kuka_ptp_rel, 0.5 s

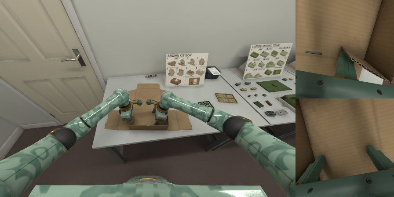R joints 55 21 -73 82 88 -83 -12, 467 -41 817, 0 31 -95, 100 -1 0, 96. L joints 44 19 -51 81 93 -117 -8, 449 106 819, -16 -16 -97, -99 2 16, 0. Torso joints 366. Base. Head 0 49. Camera 132 0 1400, 66 0 -75, 0 -100 0

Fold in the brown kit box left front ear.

R: PTP_REL {A1 -0.03, A2 -0.08, A3 0.00, A4 -0.19, A5 -0.01, A6 0.06, A7 -0.12}
R: GRIP(95.9)
L: PTP_REL {A1 0.60, A2 -5.82, A3 -2.35, A4 -2.78, A5 3.61, A6 -3.99, A7 6.56}
